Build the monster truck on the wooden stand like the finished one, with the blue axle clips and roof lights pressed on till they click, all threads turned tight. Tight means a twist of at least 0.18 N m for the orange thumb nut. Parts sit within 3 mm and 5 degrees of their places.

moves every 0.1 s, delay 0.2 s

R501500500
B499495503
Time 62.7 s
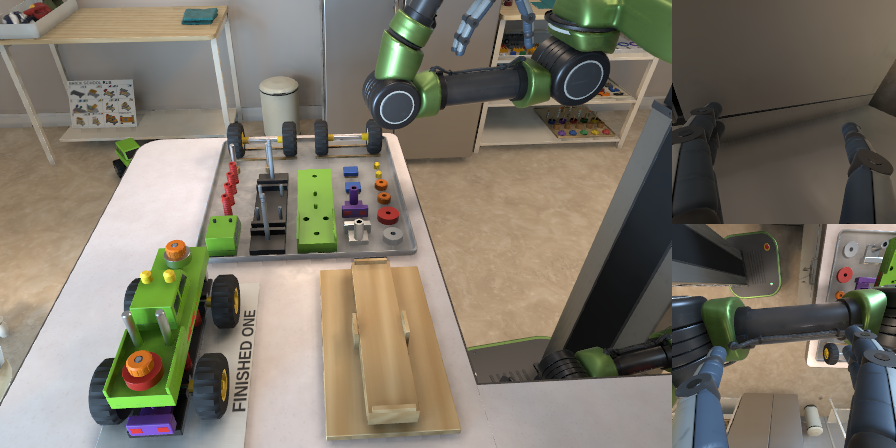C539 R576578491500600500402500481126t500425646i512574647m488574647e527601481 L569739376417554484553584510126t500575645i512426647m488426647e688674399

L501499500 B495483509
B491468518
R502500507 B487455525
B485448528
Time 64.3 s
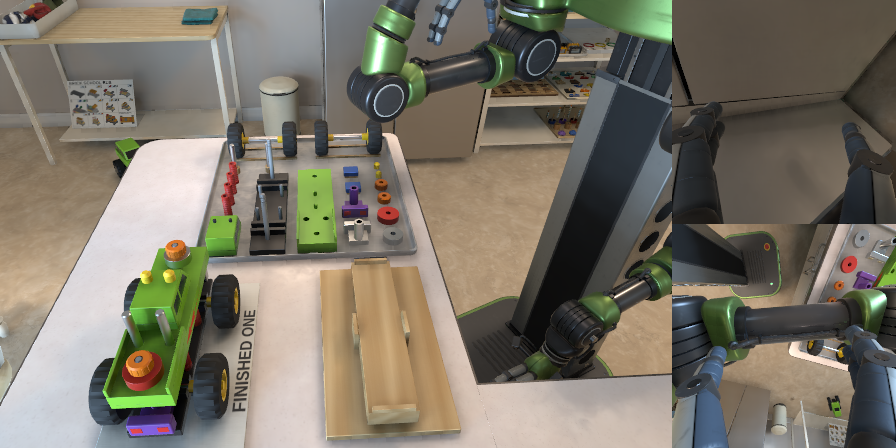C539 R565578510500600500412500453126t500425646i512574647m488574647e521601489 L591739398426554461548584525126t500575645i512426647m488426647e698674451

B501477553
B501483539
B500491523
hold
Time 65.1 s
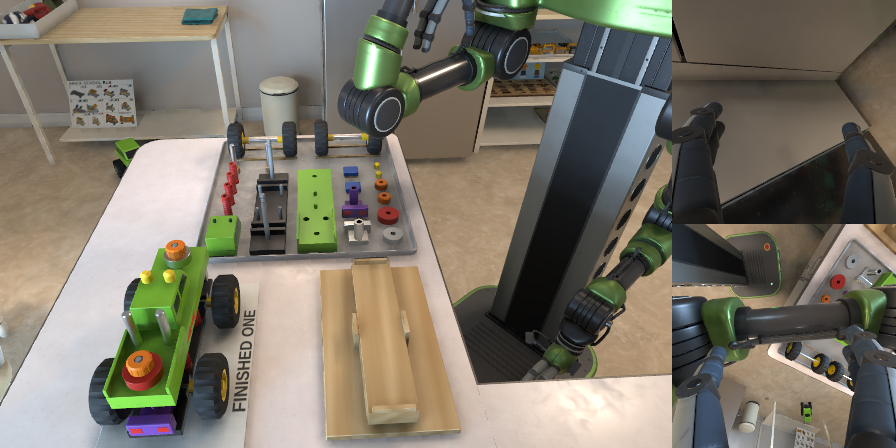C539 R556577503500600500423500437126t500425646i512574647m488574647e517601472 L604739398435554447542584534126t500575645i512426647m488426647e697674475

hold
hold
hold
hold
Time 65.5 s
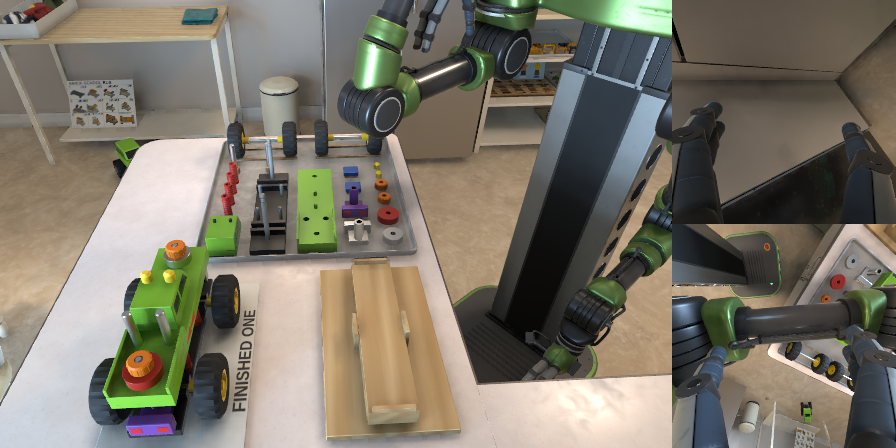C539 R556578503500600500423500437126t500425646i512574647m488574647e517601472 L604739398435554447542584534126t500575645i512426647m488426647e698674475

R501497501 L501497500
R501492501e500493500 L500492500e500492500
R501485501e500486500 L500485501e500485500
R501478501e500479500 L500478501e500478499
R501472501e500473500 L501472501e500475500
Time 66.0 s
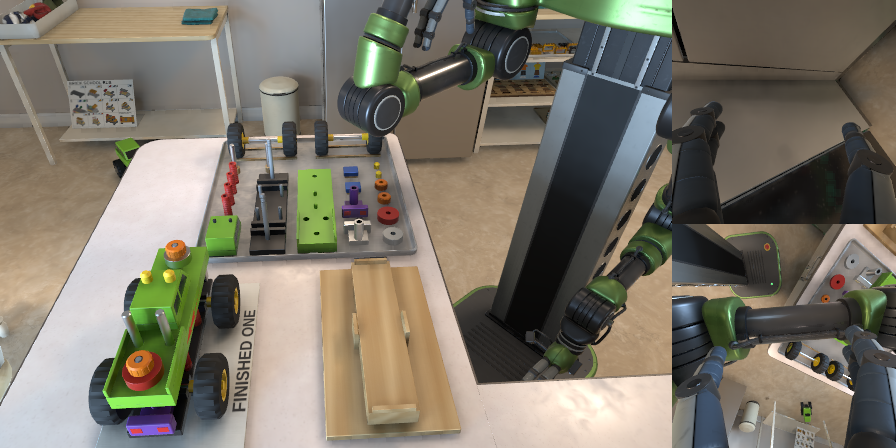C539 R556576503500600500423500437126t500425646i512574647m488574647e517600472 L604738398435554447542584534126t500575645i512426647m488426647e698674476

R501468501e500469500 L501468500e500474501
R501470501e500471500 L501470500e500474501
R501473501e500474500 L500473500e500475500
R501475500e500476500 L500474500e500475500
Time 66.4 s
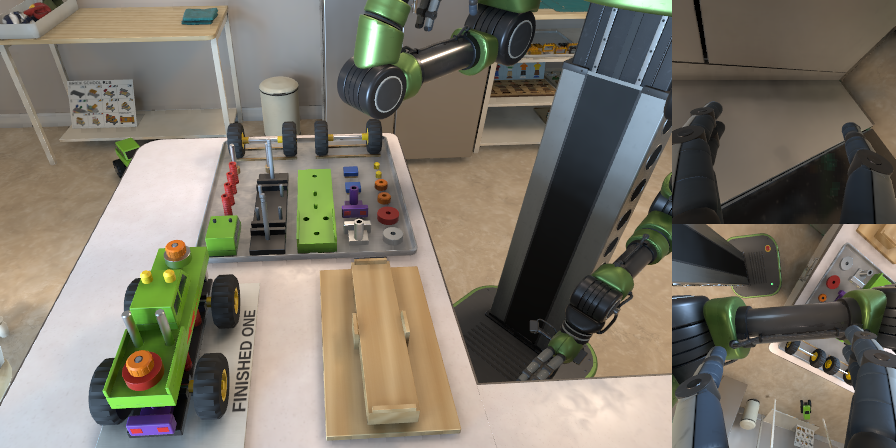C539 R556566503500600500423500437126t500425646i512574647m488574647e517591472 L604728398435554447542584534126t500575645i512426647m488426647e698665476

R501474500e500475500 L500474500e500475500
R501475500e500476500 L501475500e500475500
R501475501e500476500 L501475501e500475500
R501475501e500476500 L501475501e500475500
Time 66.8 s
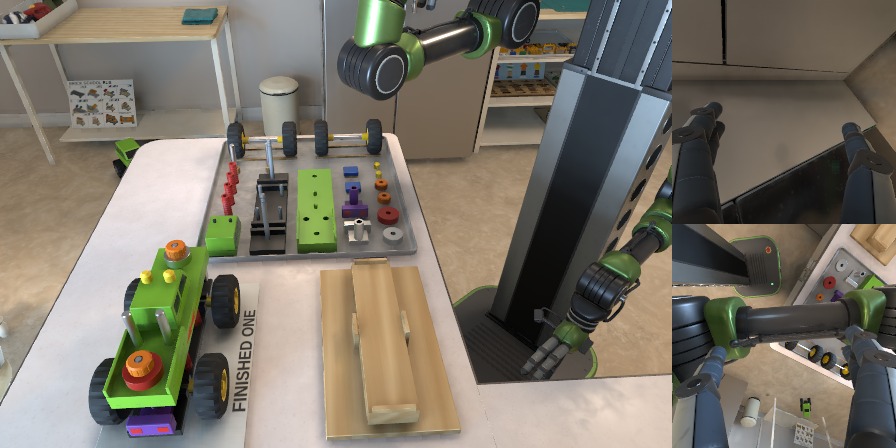C539 R556556503500600500423500437126t500425646i512574647m488574647e517579472 L604718398435554447542584534126t500575645i512426647m488426647e698654476

R501475501e500475500 L500474501e500475499
R501475501e500476500 L500475500e500475499
R501475501e500475500 L500474500e499475500
R501475501e500475500 L501475500e499475500
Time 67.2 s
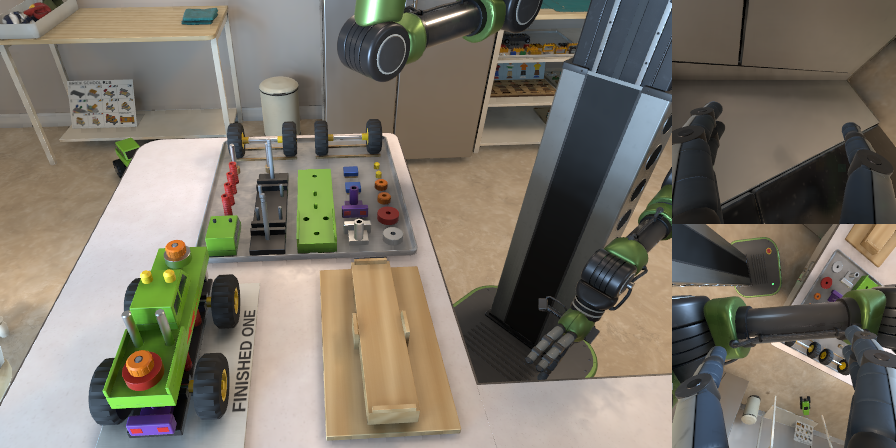C539 R556548503500600500423500437126t500425646i512574647m488574647e517573472 L604710398435554447542584534126t500575645i512426647m488426647e698648476

R501475501e500475500 L501475501e500475500
R502475501e500476500 L501476501e500475500
R502477501e500478500 L501477501e499475499
R501482501e501483500 L500481500e498476499
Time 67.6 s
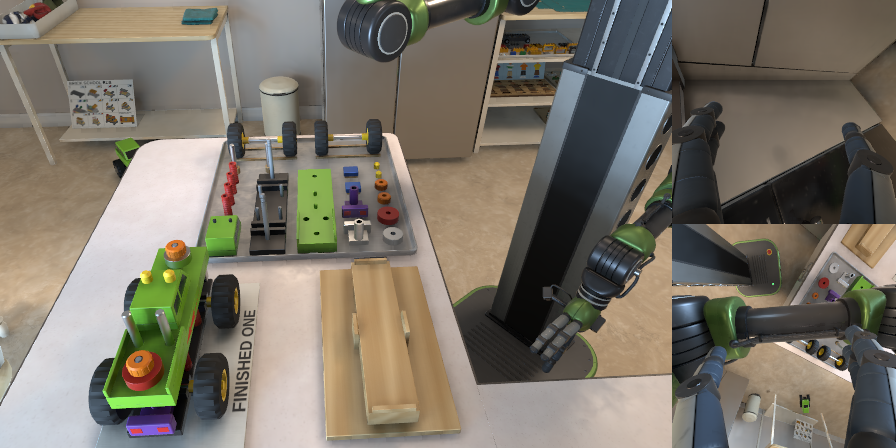C539 R555539503500600500423500437126t500425646i512574647m488574647e517564472 L604701398435554447542584534126t500575645i512426647m488426647e698639476

R501488501 L500488500e498484499
hold
hold
hold
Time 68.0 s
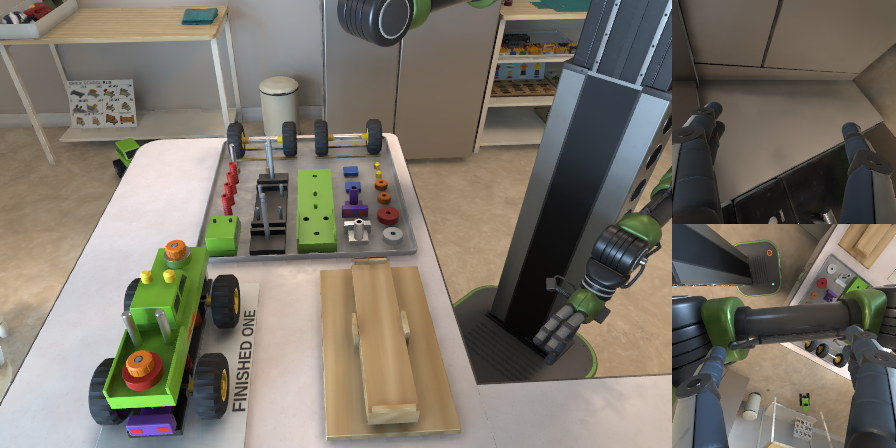C539 R556534503500600500423500437126t500425646i512574647m488574647e517557472 L604696398435554447542584534126t500575645i512426647m488426647e697630475

R507501497501496490500t500507500i500493500m500493500 L501496504500501500500
R513502493503492478500t500512500i500488500m500488500 L501493507500502500500
R519501489503488464500t500511500i500489500m500489500 L500490510501503499500
R522496486503488455500t500510499i500490499m500490499 L500488512501504498500
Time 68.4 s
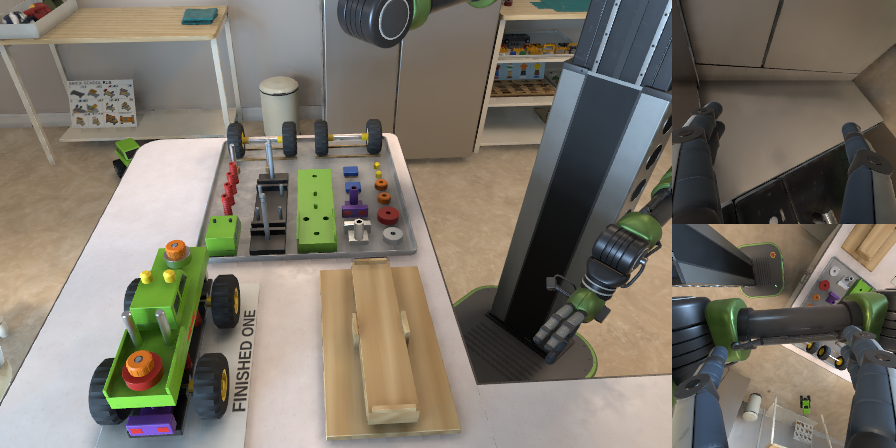C539 R557534503506600501424505435123t500429646i512569647m488569647e517558472 L604695399435554447542584534126t500575645i512426647m488426647e698630475

R522488483501490450500t500511500i500489500m500489500 L500485516502505498500
R520479481500493447500t500511500i500489500m500489500 L501483519502506497500
R515471478499497447500t500504500i500499500m500499500 L501481520503507496500
R508464474499501446500t500512500i500491500m500491500 L502480519503507496500
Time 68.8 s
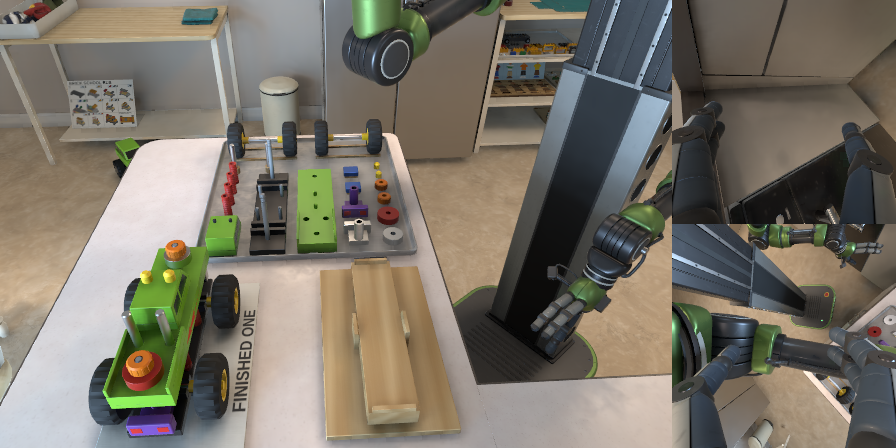C539 R565531497556583508448543426094t500444646i512555647m488555647e519576475 L603691403433557451546582533126t500575645i512426647m488426647e701629475

R498459469499506447500t500502500i500497500m500497500 L502479519504507495500
R488457465499510448500t500503500i500496500m500496500 L502479519504507495500
R479458462499513451500t500512499i500491500m500491500 L502479520503507495500
R472461460500515455500t500529495i500479498m500479498 L502479520503507495500
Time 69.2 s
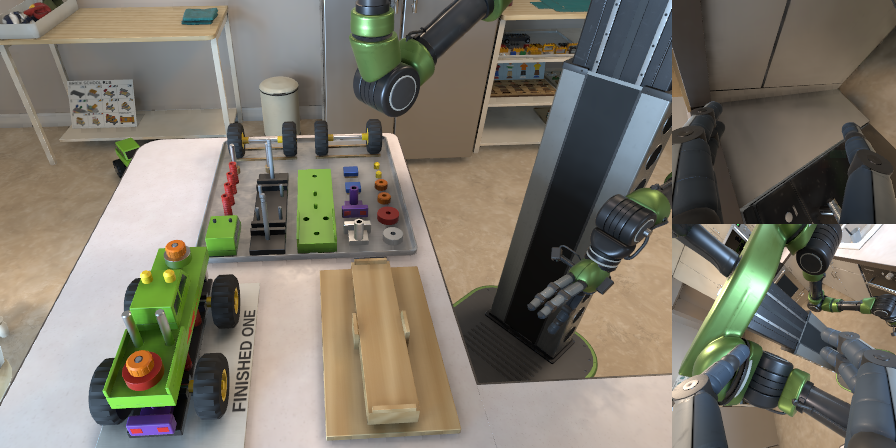C539 R568518488595532506483566427080t500452646i512548647m488548647e524594480 L604684410433562460553578533126t500575645i512426647m488426647e705627473

R465466459501517459500t500498500i500501500m500501500 L503479519502507495500
R461471459503518463500i500507500m500507500 L502479518502507495500
R456477460504519466500 L503480518502508496500
R453482461505519468500 L502480517502508497500
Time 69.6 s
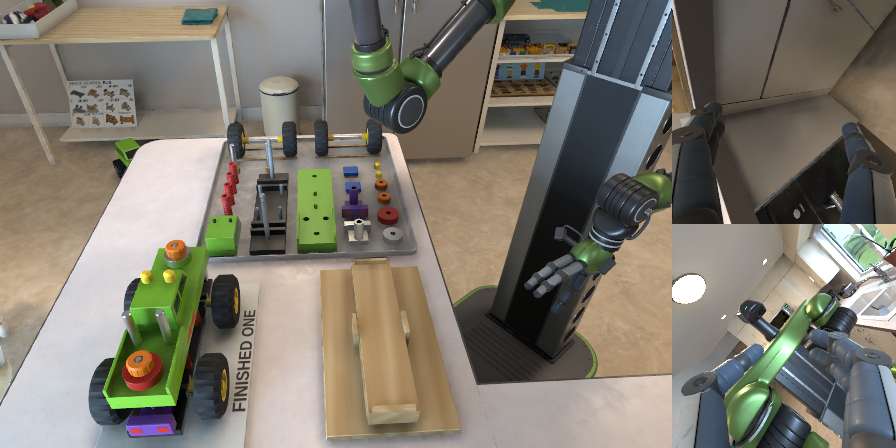C539 R558503473597478488507569428059t500464645i512539647m488539647e530606485 L604677417434568467560574530126t500575645i512426647m488426647e708627469

R451488462505520470500 L502482515501507497500
R449492463506520472500 L501485513501505498500
R448497464507520474500 L501489510500504498500
R447502465508520475500 L501491508500503499500
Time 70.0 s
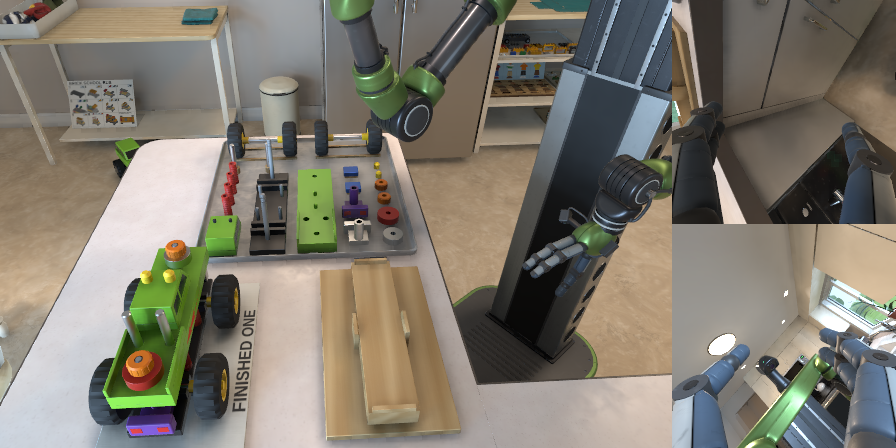C539 R540496458577446466517568429077t500452646i512546647m488546647e534613489 L605670423434571474566570526126t500575645i512426647m488426647e710627465

R446507466509520476500
R446511468509519477500 L501497502500501500500
R446516470510519479500 L501499501
R446519472511519480500
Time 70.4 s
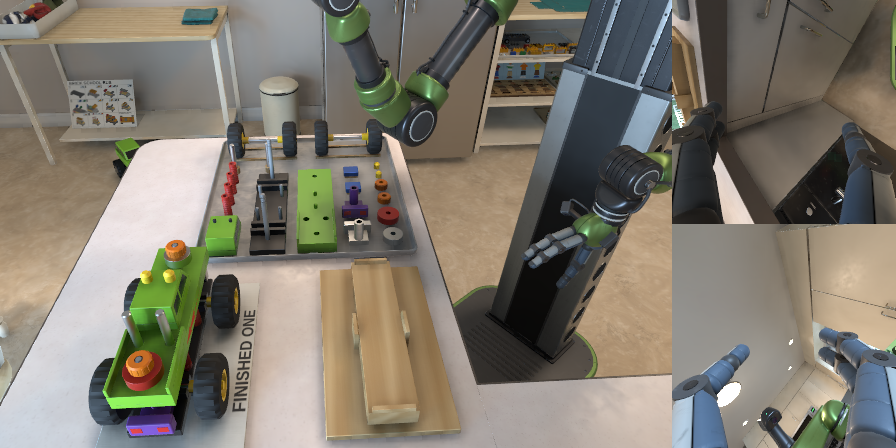C539 R518497443543431442521570432077t500452646i512546647m488546647e538618493 L605668426435572477568569524126t500575645i512426647m488426647e711627462

R447523474512519480500
R447527476513519481500
R449531478513518482500
R450534480514518482500
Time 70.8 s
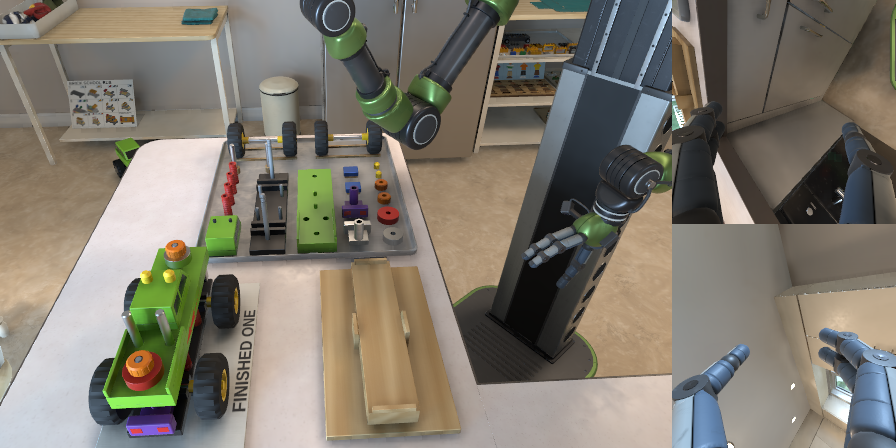C539 R498505433511434426524574437077t500452646i512546647m488546647e541621495 L605668426435572477568569524126t500575645i512426647m488426647e711627462

R451538483515518483500
R453540485516517483500
R454544488516517484500
R456546490516517484500
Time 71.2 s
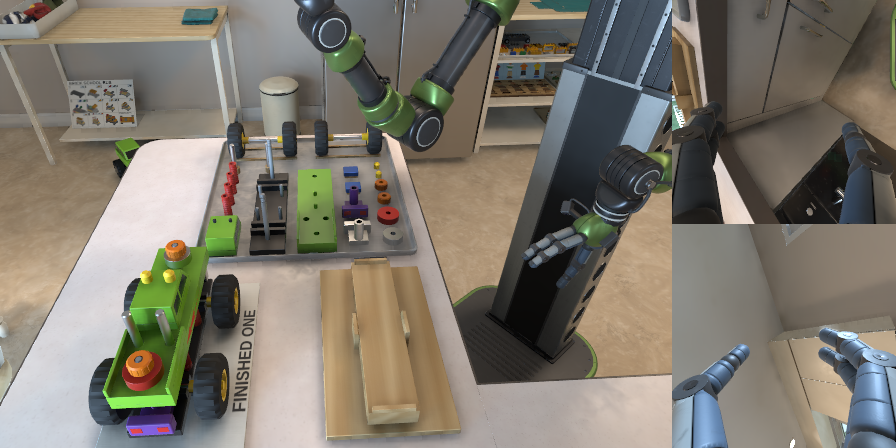C539 R481517426485446417526579444077t500452646i512546647m488546647e543623496 L605668426435572477568569524126t500575645i512426647m488426647e711627462

R459548493517516484500
R461550495518516484500
R464553498519515484500
R466555501520514485500
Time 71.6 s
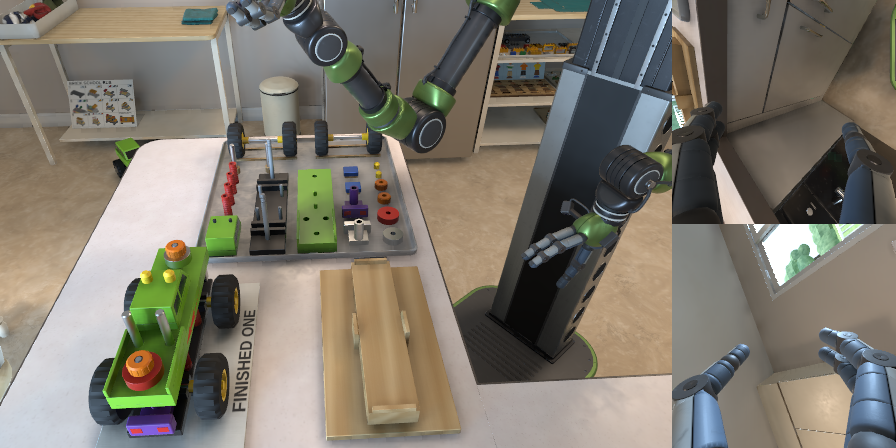C539 R465534422460469414532583455077t500452646i512546647m488546647e544625498 L605668426435572477568569524126t500575645i512426647m488426647e711627462

R470556504520513485500
R472557506521513485500
R476559509522513484500
R479560512522512484500
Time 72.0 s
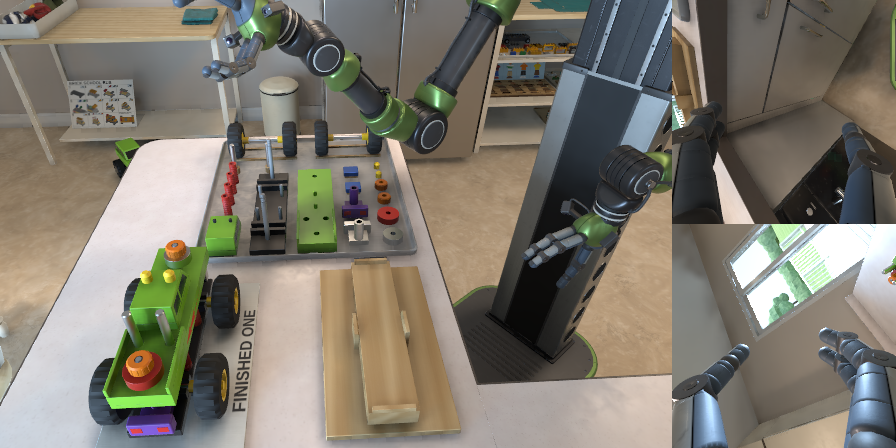C539 R452555422442498418541586469077t500452646i512546647m488546647e546626499 L605668426435572477568569524126t500575645i512426647m488426647e711627462

R483561515523511484500
R486560518523511484500
R491560521524510483500
R495559523524509483500
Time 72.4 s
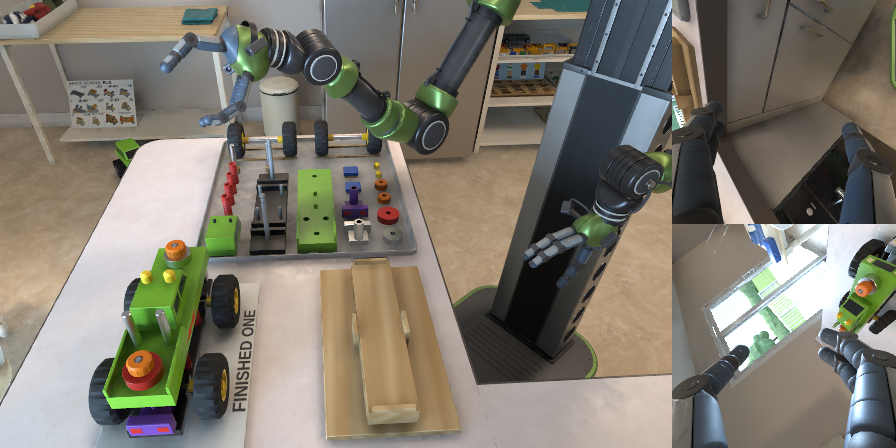C539 R444580427434535434556582487077t500452646i512546647m488546647e547627501 L605668426435572477568569524126t500575645i512426647m488426647e711627462

R499558526525508482500
R502555527524507482500
R505546525522506484500
R507536521517504487500
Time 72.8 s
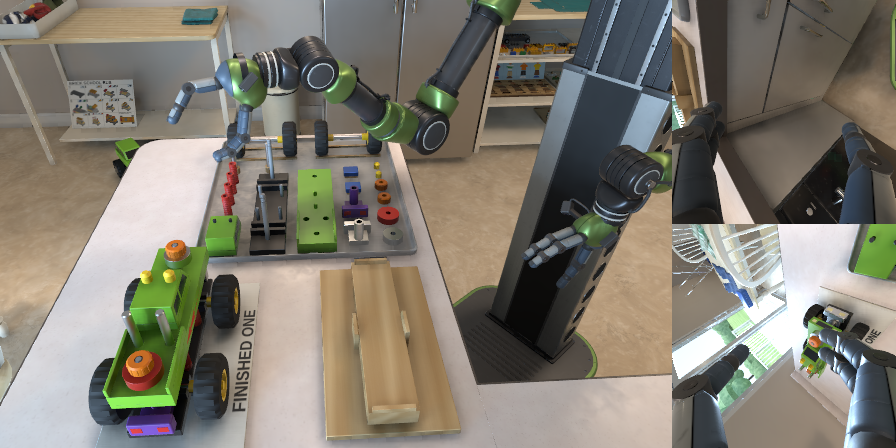C539 R442599435437562453570572502077t500452646i512546647m488546647e547628501 L605668426435572477568569524126t500575645i512426647m488426647e711627462

R506521513511502492500
hold
hold
hold
